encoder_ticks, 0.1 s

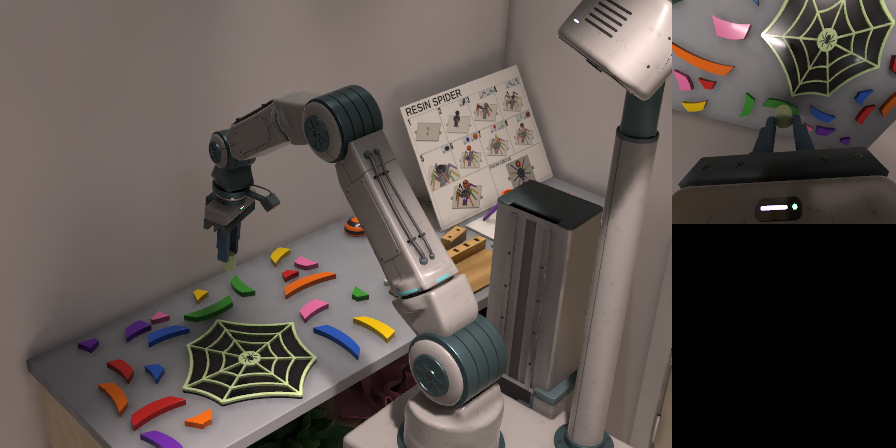R joints 92 35 -5 88 7 51 -30, 11 -585 163, 4 -11 -99, 94 33 0, 24. Torso joints 542. Base. Camera 972 644 1108, -62 -61 -50, -70 71 0
3097,2445,1988,3049,2132,2633,1706,24,542,0,0,2048

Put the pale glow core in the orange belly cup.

3132,2434,1976,3054,2138,2643,1685,0,542,0,0,2048
